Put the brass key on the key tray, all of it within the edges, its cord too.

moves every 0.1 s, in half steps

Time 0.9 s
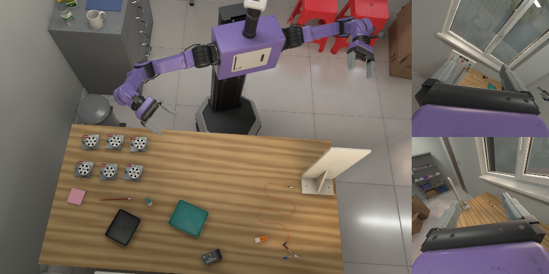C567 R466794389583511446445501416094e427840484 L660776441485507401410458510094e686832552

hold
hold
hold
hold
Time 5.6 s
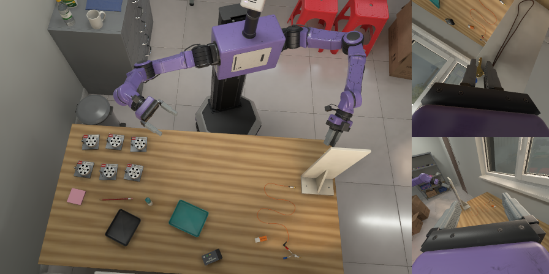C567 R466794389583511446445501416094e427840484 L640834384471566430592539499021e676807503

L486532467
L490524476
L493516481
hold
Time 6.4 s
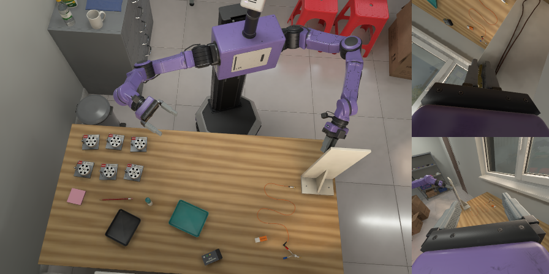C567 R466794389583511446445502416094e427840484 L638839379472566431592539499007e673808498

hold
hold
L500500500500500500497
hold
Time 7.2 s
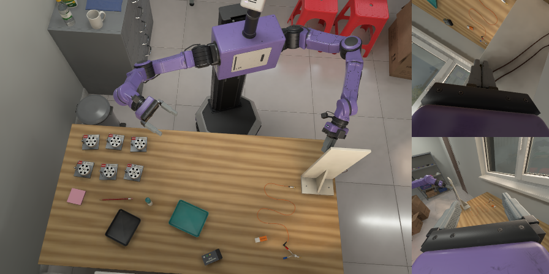C567 R466794389583511446445502416094e427840484 L638839379471566431592539499007e673808498

L502494535500498500500
L502490548499494504500
R505502502 L501486551501484510500
R510508503503502501500 L499482545501474516500
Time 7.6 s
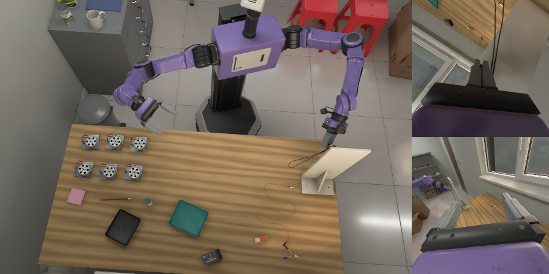C567 R466794389583511446445501416094e427840484 L638838385473565430591541502007e676807504

R518520502504504505500 L498482537502464523500
R526532502506506506500 L498482530502460525500
R537544502510508509500 L497482529501458527500
R548554504512512511500 L499480528503458527500
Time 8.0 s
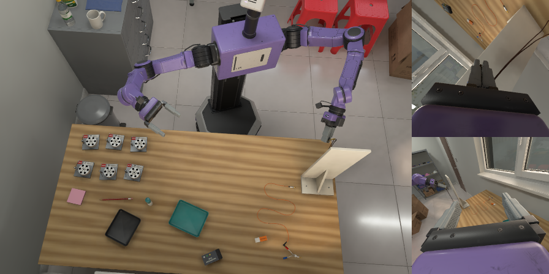C567 R470798389581515444443502418094e426842486 L638835390479563425583551521007e678805510

R560568507515514512500 L502480529501458527500
R568578508516516516500 L504480528503458527500
R575586508519516517500 L505480528502458525500
R577588509519518517500 L505480528502458525500
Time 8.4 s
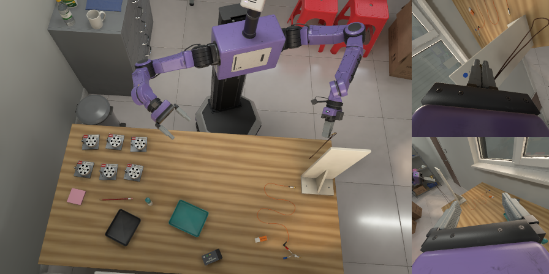C567 R480810390575526439436505423094e426846489 L638832395488562422568562539007e678802514

R579592508519518517500 L507478525502458525500
R579592508519518517500 L507478527501458527500
R580592510519518519500 L507480527503458527500
R578592511519518519500 L510478528501458527500
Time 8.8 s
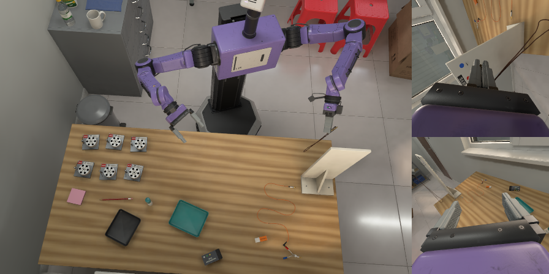C567 R492824391566539435428506431094e426847492 L639829399497562421548570553007e678800518

R578590511519518519500 L512478528502458525500
R578590511519518517500 L514478527502458525500
R578590511519518517500 L514478527502458525500
R578592511519518517500 L514480527503458527500
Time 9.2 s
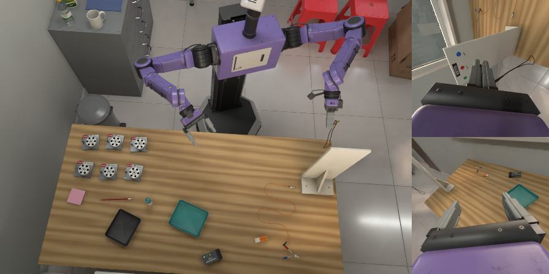C567 R505839392555552434421506439094e426843489 L641825403507563423524574562007e677798520

R578590511519518519500 L516478528501458527500
R578590511519518519500 L518478528501458527500
R576590512519518517500 L519478529500458525500
R574586512519518517500 L519480529502458525500
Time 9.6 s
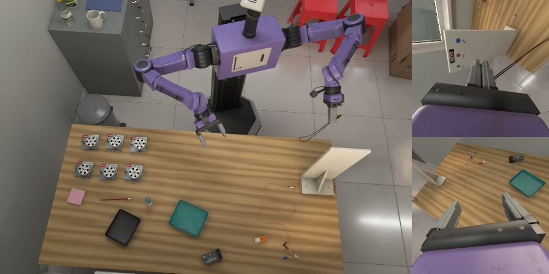C567 R517853394542563435415504448094e428835479 L644822408515565425498576565007e677796522

R568580512518516515500 L519478529502458525500
R561572511515514514500 L519478529502458525500
R550560510512512511500 L518480528502462525500
R541548509510510509500 L517484526503466520500
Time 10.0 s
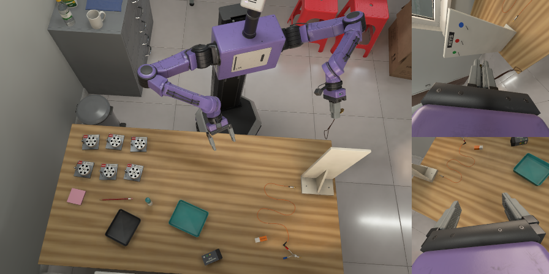C567 R527866395532572438411502455094e434826466 L647819412522568430473573563007e676794523

R530534507506508506500 L514488521501474516500
R520522504504504505500 L510490516501482510500
R510512503503502503500
R504504501
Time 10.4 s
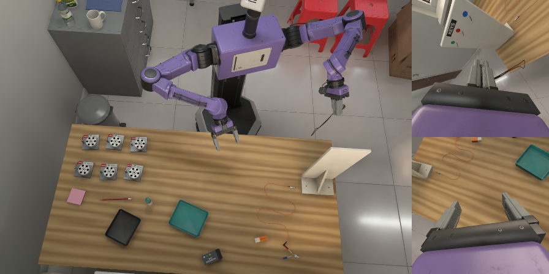C567 R531870396527575440409500459094e438823460 L649817415525571434460570560007e675793524

hold
L500500500
R500500500
hold
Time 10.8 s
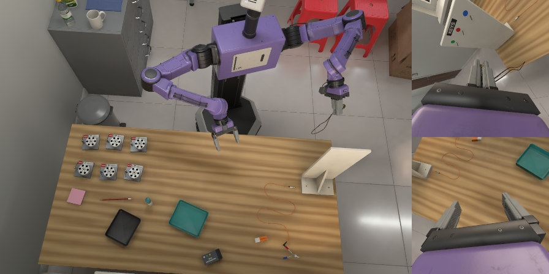C567 R532870396527575440409500459094e439822459 L649817415525571434460570559007e675793524

hold
hold
hold
hold
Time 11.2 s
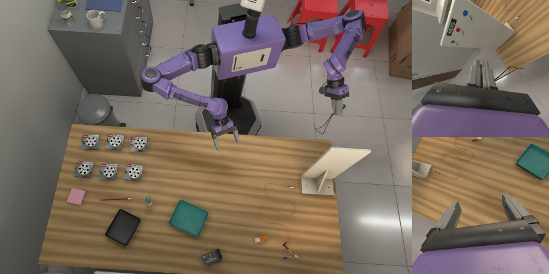C567 R531870396527575440409500458094e439822460 L649817415525571434460570559007e675793524

B500500497
B500500491
B500500483
B500500474
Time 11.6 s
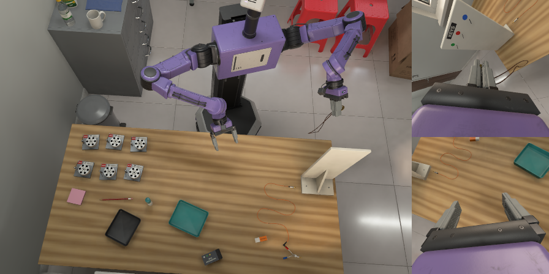C567 R529870396526575440408500461094e437822462 L647817413523571433461570560007e675793521

B500500466
L497500499 B500500458
R496500502 L497500499 B500500452
R496500502500502500500 L497500499 B500500445
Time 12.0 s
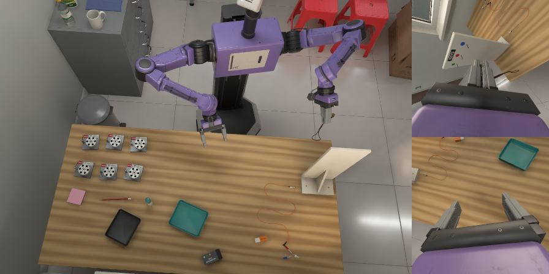C567 R513870400519575437404500471094e429822475 L632817403516571431468570564007e672793508

L497498499 B500500439
B500500433
B500500428
B500500424
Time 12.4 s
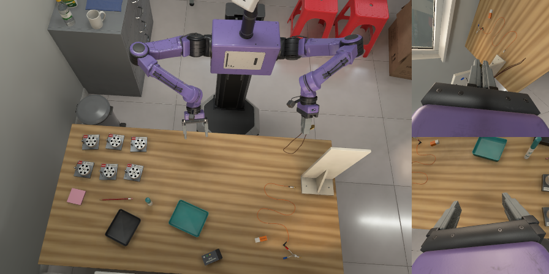C567 R488870410506575435400500490094e421822499 L606817390503571430481570569007e665793486

L498500501 B500500420
R498498501 B500500416
B500500413
B500500412
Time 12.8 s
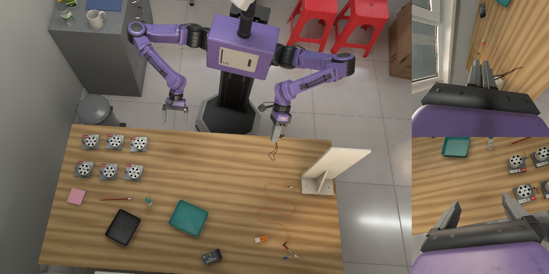C567 R461870428491575435401500514094e416822531 L571817382486571431497570572007e650793460

R499500502 B500500411
B500500411
B500500411
B500500412
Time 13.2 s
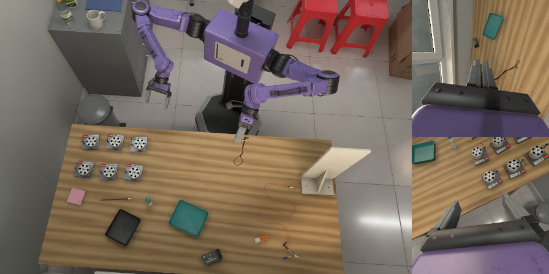C567 R437870454475575439408500538094e419823565 L532817382470571436515570570007e628793438

B500500414
B500500417
B500500420
B500500424
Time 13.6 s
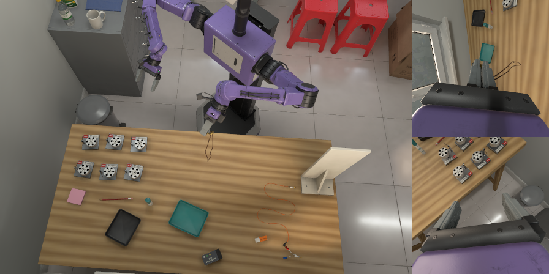C567 R421870484461575447419500559094e430823596 L496817391455571445532570565007e603793423

B500500429
B500500435
R500500498 B500500441
B500500447
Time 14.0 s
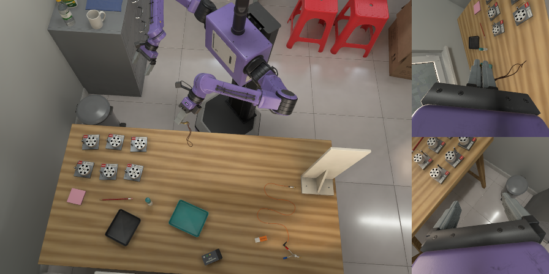C567 R413870509452575455432500573094e444823618 L470817404446571455543570557007e581793415

B500500454
R502498498 L502500498 B500500461
B500500469
R502498498 B500500477
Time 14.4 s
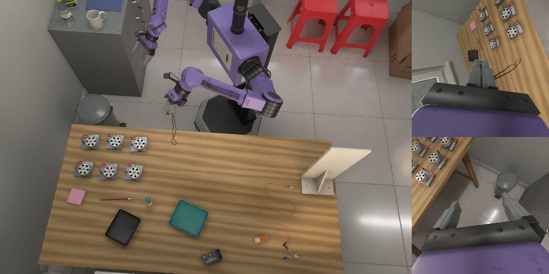C567 R411870525447575461441500581094e454822629 L455817414441571461550570552007e567793412

B500500485
R501500496 L504500497 B500500492
hold
hold
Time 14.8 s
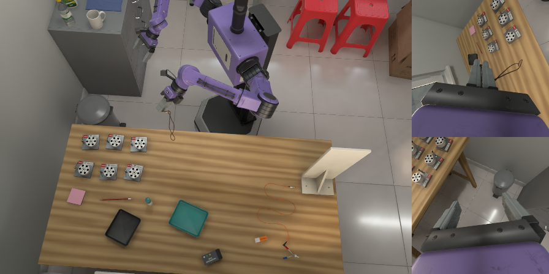C567 R411870529446575463443500582094e457822632 L452817417440571463551570550007e563793412

R500500500
hold
hold
R500500500
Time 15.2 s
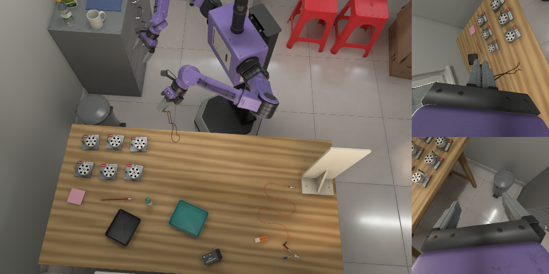C567 R411870529446575463443500582094e456822632 L452817417440571463551570550007e564793412

hold
hold
hold
hold
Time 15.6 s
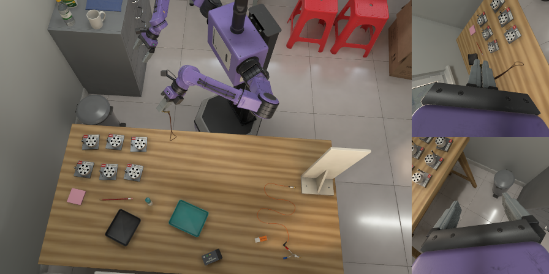C567 R411870529446575463443500582094e456822632 L452817417440571463551570551007e564793412

hold
hold
hold
hold
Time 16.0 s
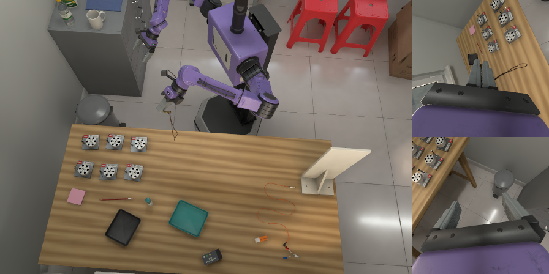C567 R411870529446575463443500582094e456822632 L452817417440571463551570551007e564793412

hold
hold
hold
hold
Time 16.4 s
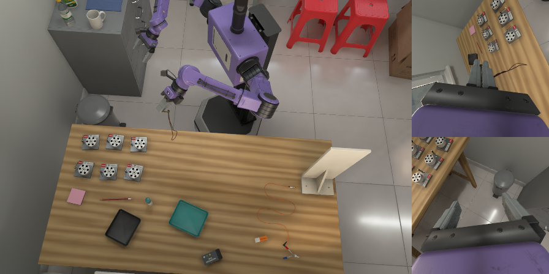C567 R411870529446575463443500582094e456822632 L452817417440571463551570551007e564793412

hold
hold
hold
hold
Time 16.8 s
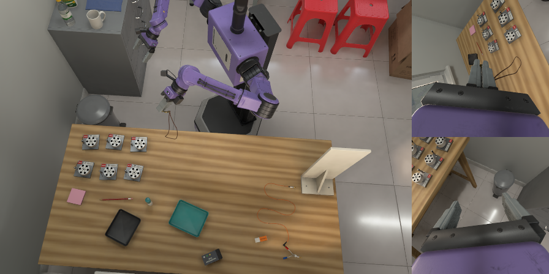C567 R411870529446575463443500582094e456822632 L452817417440571463551570550007e564793412

hold
hold
hold
hold
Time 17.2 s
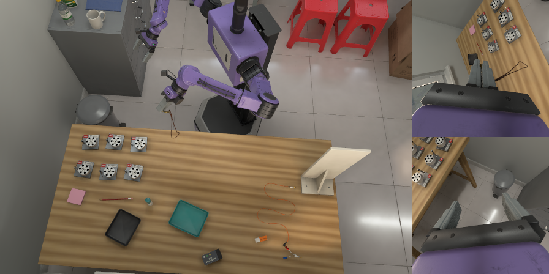C567 R411870529446575463443500582094e456822632 L452817417440571463551570551007e564793412

hold
hold
hold
hold
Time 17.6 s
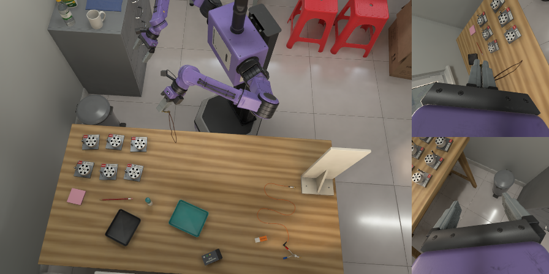C567 R411870529446575463443500582094e456822632 L452817417440571463551570551007e564793412

hold
hold
hold
hold
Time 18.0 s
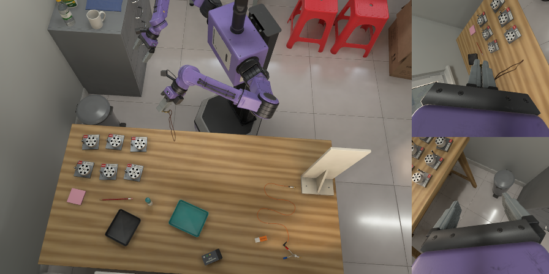C567 R411870529446575463443500582094e456822632 L452817417440571463551570551007e564793412

hold
hold
hold
hold
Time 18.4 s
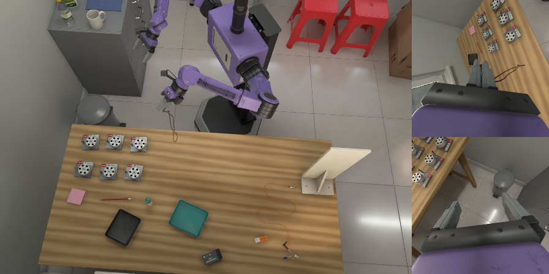C567 R411870529446575463443500582094e456822632 L452817417440571463551570551007e564793412

hold
hold
hold
hold
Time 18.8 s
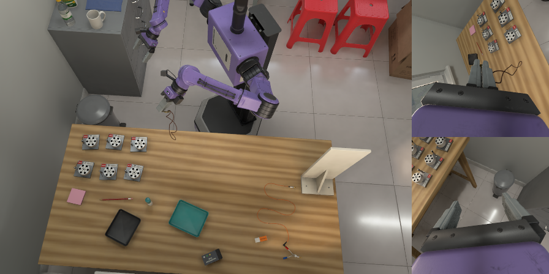C567 R411870529446575463443500582094e456822632 L452817417440571463551570550007e564793412

hold
hold
hold
hold
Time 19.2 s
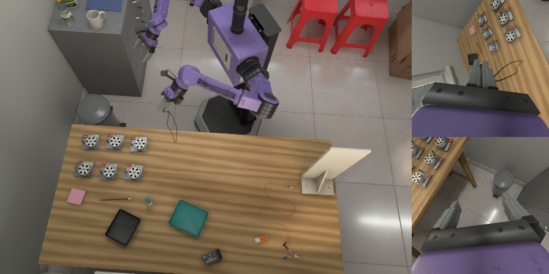C567 R411870529446575463443500582094e456822632 L452817417440571463551570550007e564793412

hold
hold
hold
hold
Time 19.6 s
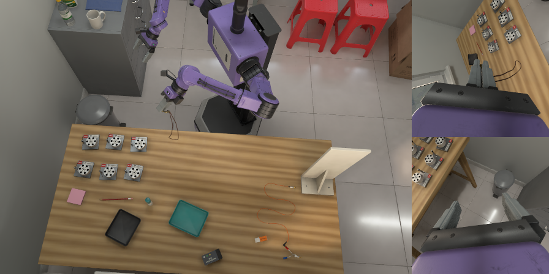C567 R411870529446575463443500582094e456822632 L452817417440571463551570551007e564793412

hold
hold
hold
hold
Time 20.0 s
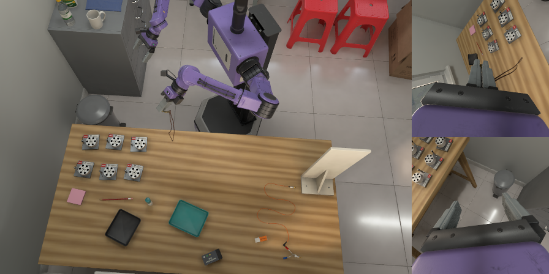C567 R411870529446575463443500582094e456822632 L452817417440571463551570551007e564793412

hold
hold
hold
hold
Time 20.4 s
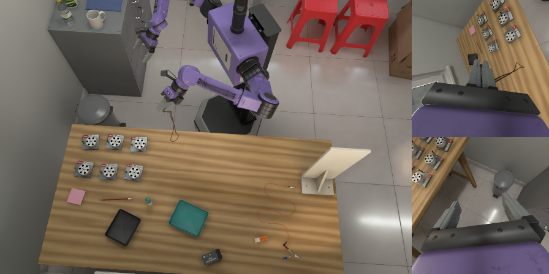C567 R411870529446575463443500582094e456822632 L452817417440571463551570550007e564793412

hold
hold
hold
hold
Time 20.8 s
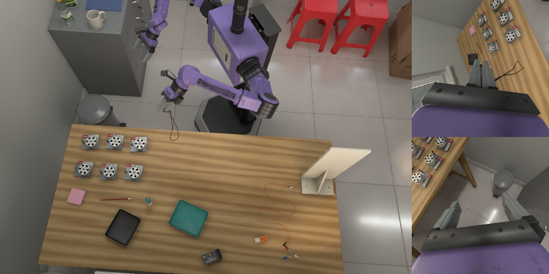C567 R411870529446575463443500582094e456822632 L452817417440571463551570551007e564793412

hold
hold
hold
hold
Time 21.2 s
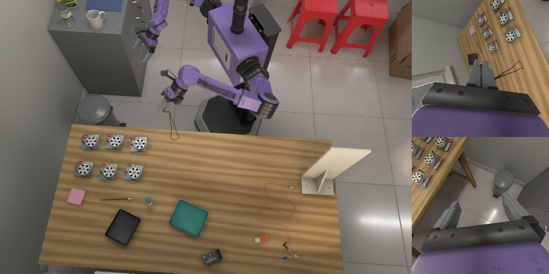C567 R411870529446575463443500582094e456822632 L452817417440571463551570550007e564793412

hold
hold
hold
hold
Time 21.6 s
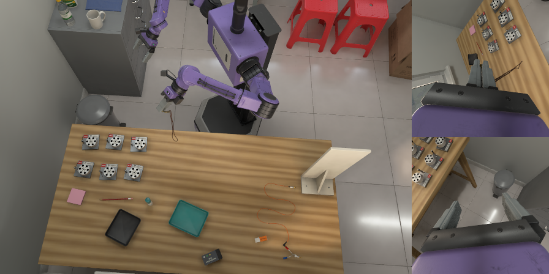C567 R411870529446575463443500582094e456822632 L452817417440571463551570550007e564793412

hold
hold
hold
hold
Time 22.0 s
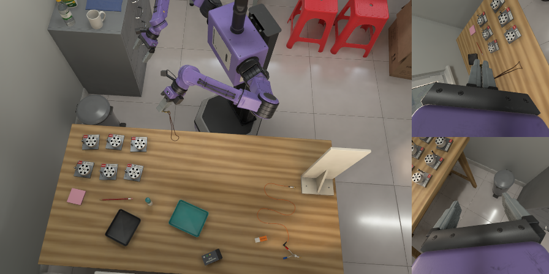C567 R411870529446575463443500582094e456822632 L452817417440571463551570550007e564793412

hold
hold
hold
hold
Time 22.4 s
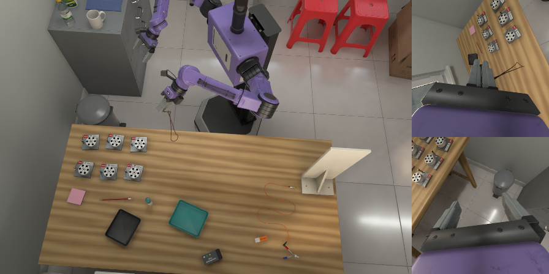C567 R411870529446575463443500582094e456822632 L452817417440571463551570551007e564793412

hold
hold
hold
hold
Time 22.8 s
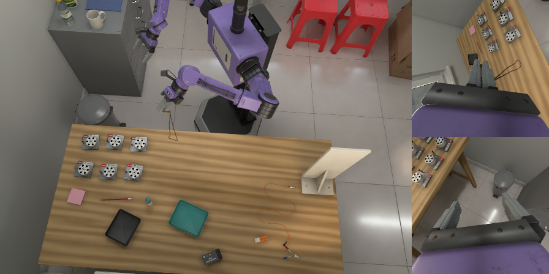C567 R411870529446575463443500582094e456822632 L452817417440571463551570551007e564793412

hold
hold
hold
hold
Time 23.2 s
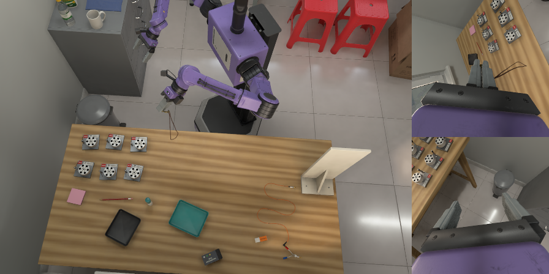C567 R411870529446575463443500582094e456822632 L452817417440571463551570550007e564793412

hold
hold
hold
hold
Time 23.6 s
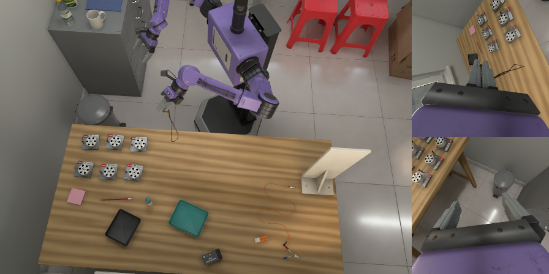C567 R411870529446575463443500582094e456822632 L452817417440571463551570550007e564793412

hold
hold
hold
B501500499
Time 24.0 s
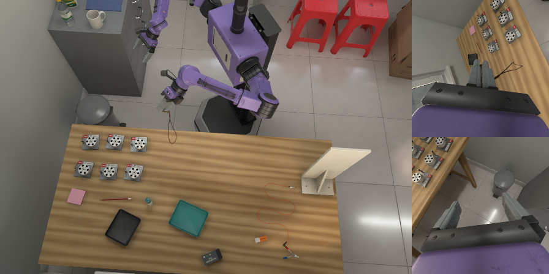C567 R411870529446575463443500582094e456822632 L452817417440571463551570550007e564793412

B508500494
B520500487
B533499479
B544499472
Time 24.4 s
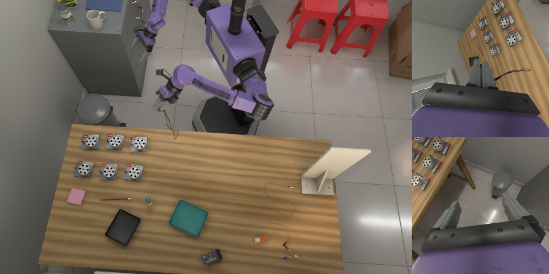C567 R406870531444575464446500584094e453822632 L443816418438570465552570549007e553793408

R490506500 L487506498 B554498467
B561498463
L497500503 B566498459
B569497458
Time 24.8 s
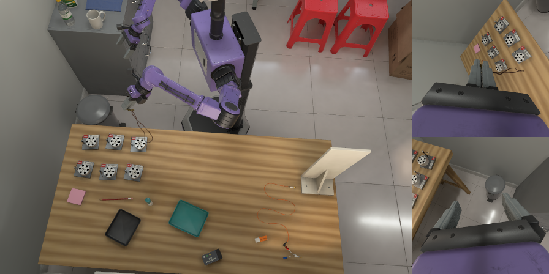C567 R383870536441575470455500589094e442822632 L409817420435571472557570543007e518793399

B569497457
B565497459
B559498464
B552498469
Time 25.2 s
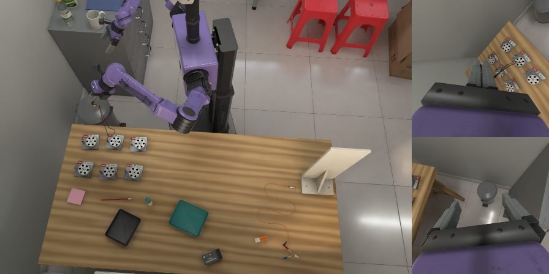C567 R359871546438576478466500594094e430822634 L370818427433571480562569536007e478793394

B542499475
B530499482
R505496497 L508498498 B517500490
L510496497
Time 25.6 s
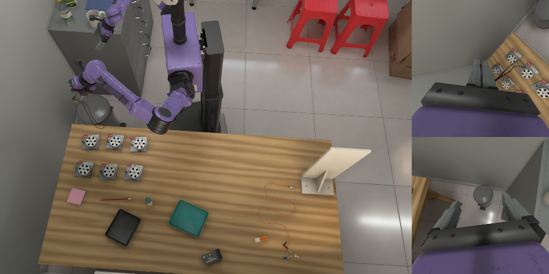C567 R348871551437576481471500596094e423822635 L352818432432571483564569533007e458793393

hold
R506496499
hold
hold
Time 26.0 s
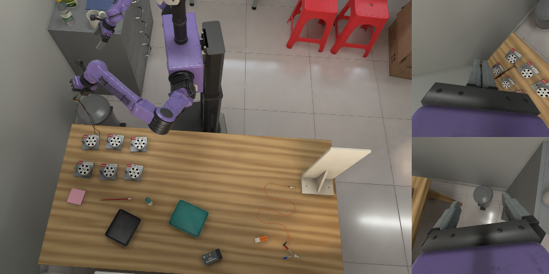C567 R349870551437575481471500596094e423822635 L354817432431571483564570533007e458793393

hold
E503501
E518500
E544498
